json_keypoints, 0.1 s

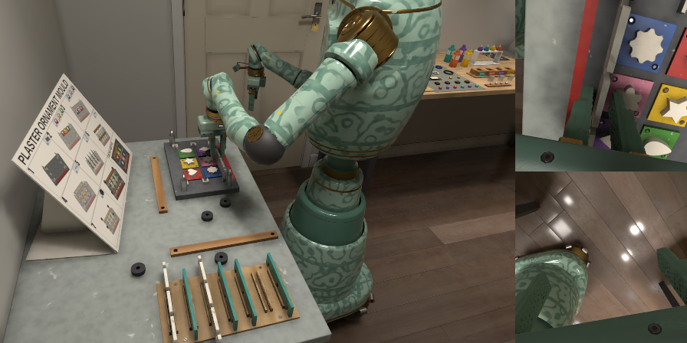R 356 -384 -9, 0 0 -100, 0 -100 0, 110. L 396 144 52, -1 0 -100, 90 43 -1, 18. Base. Camera 201 1098 679, 6 -82 -58, -99 -13 8
{"right": {"points": [355.7, -384.0, 110.5, 355.6, -318.9, -9.4, 355.6, -448.9, -9.5]}, "left": {"points": [396.6, 143.8, 171.8, 413.0, 151.6, 51.7, 378.8, 135.5, 51.9]}, "base": [0.0, 0.0, 0.000]}

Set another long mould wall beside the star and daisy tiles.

{"right": {"points": [355.5, -384.0, 110.6, 355.4, -318.9, -9.3, 355.4, -448.9, -9.4]}, "left": {"points": [396.4, 144.2, 179.9, 412.9, 152.0, 59.8, 378.7, 135.8, 60.1]}, "base": [-0.1, -0.1, 0.000]}
